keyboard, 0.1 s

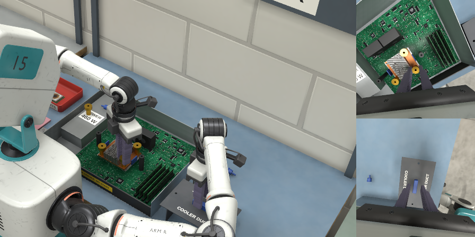R 148 1184 1007, 0 100 0, -56 0 -83, 35. L -80 1213 1181, 0 100 0, 54 0 -84, 23. Base. Camera 1265, 5 66 75, 100 -7 0

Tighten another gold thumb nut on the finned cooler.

L> s1 e12 x23
